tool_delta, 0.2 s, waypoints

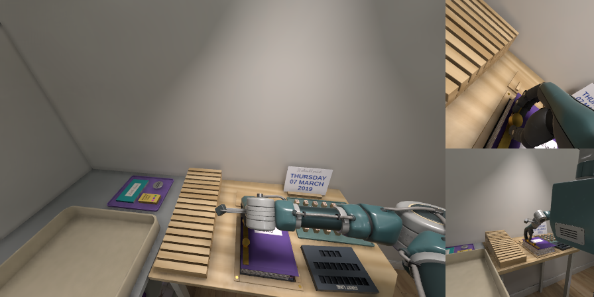R 87 534 328, 0 100 0, 8 0 100, 22, tips 15 27 125, 24 64 125, 6 64 125, -10 43 56, -22 42 51. Base. Camera 607, 0 55 84, 100 0 0

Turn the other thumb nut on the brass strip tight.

R496499499500500448502t500500499i500502500m500502500r500500500l500500500 B500500500
